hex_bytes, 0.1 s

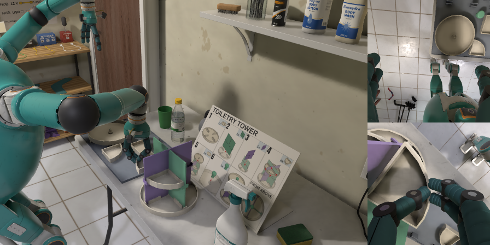R -147 664 951, -3 100 -2, -99 -3 15, 0, tips 0 -6 144, 12 6 146, -12 6 146. L -406 407 1474, 0 100 0, 61 0 -79, 126, tips 0 75 145, 12 -74 147, -12 -74 147. Base. Camera 1571, 1 48 88, 100 -2 0

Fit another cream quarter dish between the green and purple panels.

7EE7CB831800800800FFF800800800800800800800800800800800800800800800000800800800800800800800800800800800800
